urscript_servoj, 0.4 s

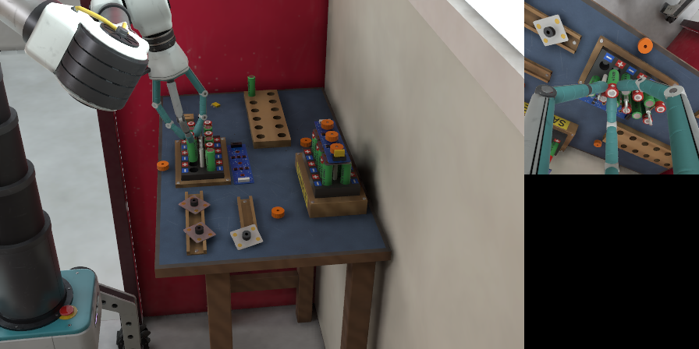R joints 63 40 -101 133 44 -86 8, 413 -68 94, 20 0 -98, 1 100 1, 14, tips 0 -13 199, 13 7 199, -11 6 199. Torso joints 455. Camera 410 -1320 804, 10 83 -55, 99 -12 -1
servoj([1.1060, 0.7039, -1.7546, 2.3227, 0.7654, -1.5013, 0.1423])
rq_move(235)
set_thumb([0.000, -0.013, 0.199])
set_index([0.013, 0.007, 0.199])
set_middle([-0.011, 0.006, 0.199])
set_torso([0.455])

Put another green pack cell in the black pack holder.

servoj([1.1012, 0.7015, -1.7569, 2.3164, 0.7581, -1.4970, 0.1416])
rq_move(254)
set_thumb([0.000, -0.005, 0.196])
set_index([0.002, 0.002, 0.195])
set_middle([0.000, 0.000, 0.196])
